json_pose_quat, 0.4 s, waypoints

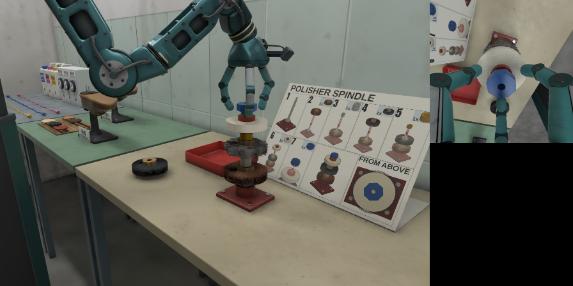R 488 131 244, 0 0 -100, -85 -52 0, 70, tips 0 -43 153, 37 22 153, -37 22 153. Base. Camera 433 -603 389, -3 95 -31, 100 3 -1
{"arm": {"position": [0.488, 0.131, 0.244], "rotation": [0.001, 0.873, -0.488, 0.001], "gripper": 0.070, "thumb": [0.000, -0.043, 0.153], "index": [0.037, 0.022, 0.153], "middle": [-0.037, 0.022, 0.153]}, "base": [0.000, 0.000, 0.000]}

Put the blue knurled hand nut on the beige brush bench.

{"arm": {"gripper": 0.029, "thumb": [0.000, -0.028, 0.153], "index": [0.023, 0.013, 0.152], "middle": [-0.023, 0.013, 0.152]}}
